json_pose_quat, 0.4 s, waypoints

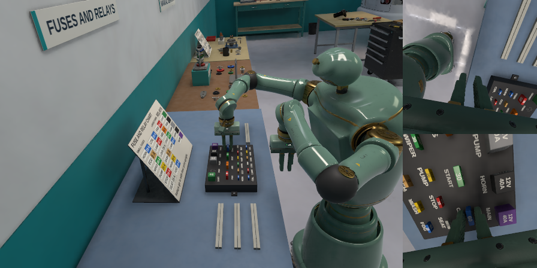R 524 -177 58, 0 1 -100, 98 -17 0, 19. L 369 150 152, 1 -1 -100, 99 -17 1, 15. Base. Camera 678 962 765, -3 -88 -48, -99 8 -8
{"right": {"position": [0.524, -0.177, 0.058], "rotation": [0.004, -0.766, -0.643, -0.004], "gripper": 0.019}, "left": {"position": [0.369, 0.150, 0.152], "rotation": [0.006, 0.765, 0.644, 0.000], "gripper": 0.015}, "base": [0.000, 0.000, 0.000]}

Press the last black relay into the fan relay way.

{"right": {"position": [0.524, -0.180, 0.077]}}
